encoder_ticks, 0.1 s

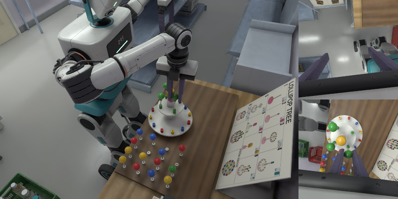R joints 123 34 -103 94 -62 94 -36, 449 -152 236, -1 1 -100, 100 7 -1, 27. L joints 138 76 -93 132 129 -113 64, 250 299 259, 0 0 -100, 0 -100 0, 128. Torso joints 356. Base. Camera 612 -690 823, -31 61 -73, 92 40 -6
3448,2431,876,3115,1342,3120,1636,27,3613,2909,987,3544,3520,767,2773,128,356,0,0,2048

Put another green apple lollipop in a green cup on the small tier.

3446,2430,876,3113,1341,3119,1636,21,3613,2909,987,3544,3520,766,2773,128,356,0,0,2048
